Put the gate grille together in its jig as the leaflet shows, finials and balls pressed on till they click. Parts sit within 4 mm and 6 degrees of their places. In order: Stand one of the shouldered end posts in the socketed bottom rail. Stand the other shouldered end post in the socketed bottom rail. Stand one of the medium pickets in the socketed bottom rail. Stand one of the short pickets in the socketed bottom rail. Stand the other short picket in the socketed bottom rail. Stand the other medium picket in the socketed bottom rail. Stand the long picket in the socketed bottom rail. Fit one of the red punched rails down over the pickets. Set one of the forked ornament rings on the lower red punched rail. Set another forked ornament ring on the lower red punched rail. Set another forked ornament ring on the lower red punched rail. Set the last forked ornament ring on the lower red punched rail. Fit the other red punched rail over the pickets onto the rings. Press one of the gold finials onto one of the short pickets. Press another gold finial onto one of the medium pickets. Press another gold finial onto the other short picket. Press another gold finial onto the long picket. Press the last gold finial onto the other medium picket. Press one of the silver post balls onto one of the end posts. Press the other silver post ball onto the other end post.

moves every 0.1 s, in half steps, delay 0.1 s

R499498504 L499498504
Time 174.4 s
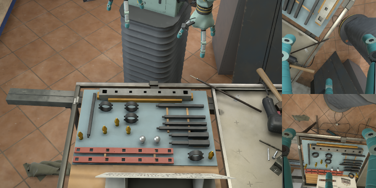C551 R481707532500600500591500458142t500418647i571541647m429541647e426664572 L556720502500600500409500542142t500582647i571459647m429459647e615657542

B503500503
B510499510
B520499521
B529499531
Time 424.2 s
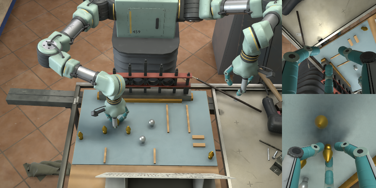C551 R471784445500600500501500600024t500481647i517510647m482510646e409713478 L589728447500600500492500400045t500531647i526485646m473484646e625679508

Rt500505500i495497500m504498500
Rt500505500i495497500m504497500
Rt500505500i495497500m504497500
Rt500505500i495497500m504497500
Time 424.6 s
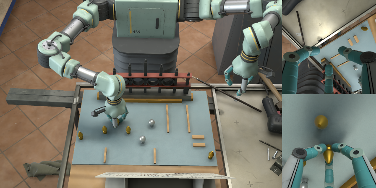C551 R471785446500600500501500600013t500486647i512507647m486508647e409714478 L589728447500600500492500400045t500531647i526485646m473484646e625679508

Rt500501500i494497500m500499500
R497490503t500506497i492495495m508496496
R497478503t500516490i480488485m520488486
R499454504t500521487i476486480m525486482
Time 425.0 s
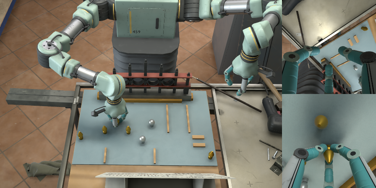C551 R471784446500600500501500600009t500488647i509505647m487507646e409713478 L589728447500600500492500400045t500531647i526485646m473484646e625679508

R499428504i477487482
R498404517t500518490i478487483m523487484
R497390533
R496384557m524486484 L497496503
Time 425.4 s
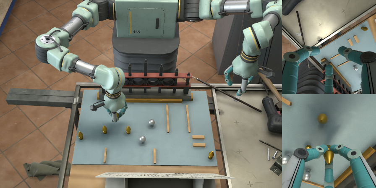C551 R471771447500600500501500600008t500489646i509505646m488507646e408705479 L589728447500600500492500400045t500531647i526485646m473484646e625679508

R494386579
R493388595
R492392602t500519488i476487481m525486482e476430538
R492392605t500522486i473485478m528484479
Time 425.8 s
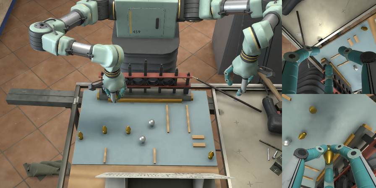C551 R470753460500600499502501600008t500489646i509505646m488507646e404694485 L589728447500600500492500400045t500531647i526485646m473484646e625679508

R492394605t500524485i471484475m530483476
R493398603t500525484i470483474m531482475
R494408596m531482474
R495428581t500524484
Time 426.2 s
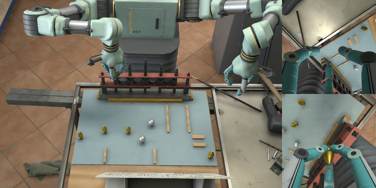C551 R469737476500600499502501600007t500489646i508505646m488507646e400683491 L589728447500600500492500400045t500531647i526485646m473484646e625679508

R495456558
R495478537
hold
hold
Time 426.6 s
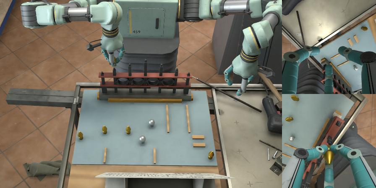C551 R469732484500600500502500600007t500489646i508505646m488507646e400680494 L589728447500600500492500400045t500531647i526485646m473484646e625680508

hold
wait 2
R497502503
R496508502503498500500
R494514500
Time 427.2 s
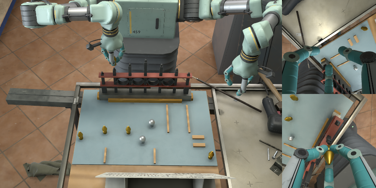C551 R469732484500600500502500600007t500489646i508505646m488507646e399680494 L589728447500600500492500400045t500531647i526485646m473484646e625680508

R493518499504500501500
R494520500
R496522502
R499520501
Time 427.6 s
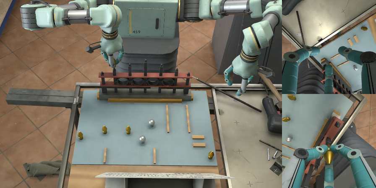C551 R468735484500600502501498600007t500489646i508505646m488507646e399683493 L589728447500600500492500400045t500531647i526485646m473484646e625680508

R499518501
R500516503
R499516504
R497518503
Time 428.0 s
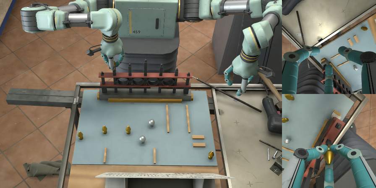C551 R468738484499600502501498600007t500489645i508505646m488507646e399684492 L589728447500600500492500400045t500531647i526485646m473484646e625680508

R497518503
hold
R497512503
R497502500
